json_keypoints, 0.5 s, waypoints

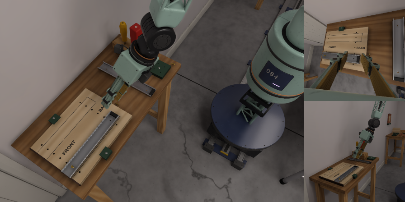R 751 -379 127, 45 -24 -86, -89 -16 -42, 55. Base. Camera 973 46 907, -35 -35 -87, -70 71 0
{"arm": {"points": [697.0, -349.5, 230.5, 784.0, -372.8, 142.8, 717.1, -384.7, 111.6]}, "base": [0.0, 0.0, 0.000]}

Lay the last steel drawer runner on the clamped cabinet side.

{"arm": {"points": [588.2, -353.3, 208.1, 654.9, -425.3, 129.6, 582.8, -442.1, 119.4]}, "base": [-0.1, -0.1, 0.000]}
